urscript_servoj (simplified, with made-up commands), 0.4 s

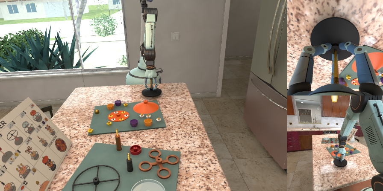R joints 89 27 113 9 38 -2, 3 -460 971, 0 -2 -100, -6 -100 2, 24, tips 0 -19 146, 18 10 146, -17 10 146. Torso joints 302. Base. Camera 9 -1916 1590, -4 91 -42, 100 2 -6
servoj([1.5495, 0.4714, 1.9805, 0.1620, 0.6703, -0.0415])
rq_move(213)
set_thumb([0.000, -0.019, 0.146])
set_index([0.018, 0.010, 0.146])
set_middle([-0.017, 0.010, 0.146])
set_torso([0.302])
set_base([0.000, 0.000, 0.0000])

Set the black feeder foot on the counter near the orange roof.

servoj([1.5572, 0.4594, 1.9799, 0.1632, 0.6825, -0.0488])
rq_move(239)
set_thumb([0.000, 0.004, 0.133])
set_index([-0.012, -0.006, 0.125])
set_middle([0.012, -0.006, 0.125])
set_base([0.088, 0.001, -0.0002])
